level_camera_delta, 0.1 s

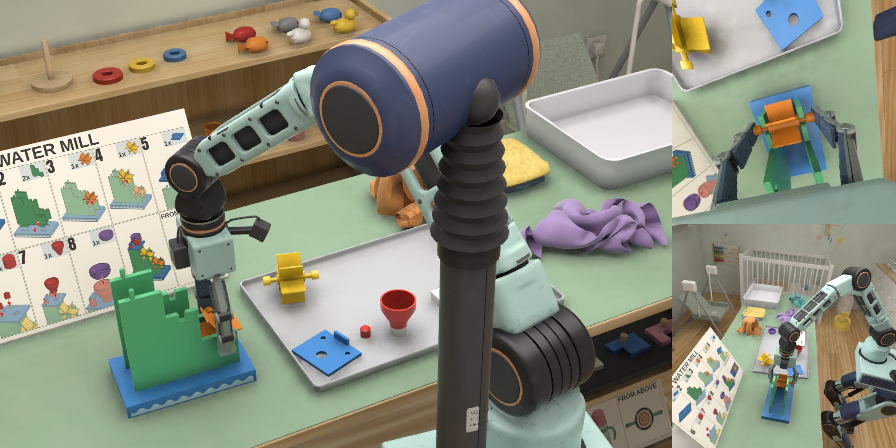R -218 992 1274, 0 100 1, 38 1 -92, 92. Base. Camera 1070, -2 54 84, 100 3 0

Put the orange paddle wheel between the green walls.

R500501500500500500522
